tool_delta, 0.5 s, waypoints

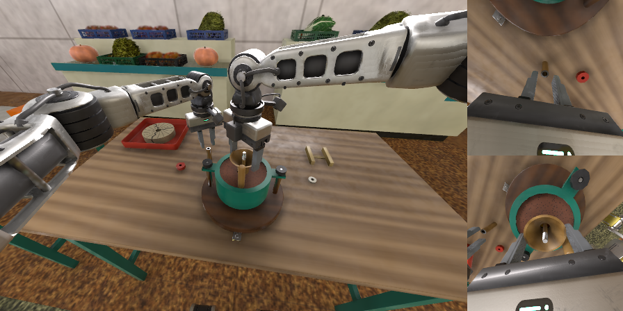R 27 278 310, 0 100 0, 63 0 -78, 76. L -97 348 469, 0 100 0, -89 0 -45, 29. Base. Head 3 41. Camera 439, 0 66 75, 100 0 0

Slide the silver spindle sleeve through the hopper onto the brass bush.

R500500511500500500490 L500500504
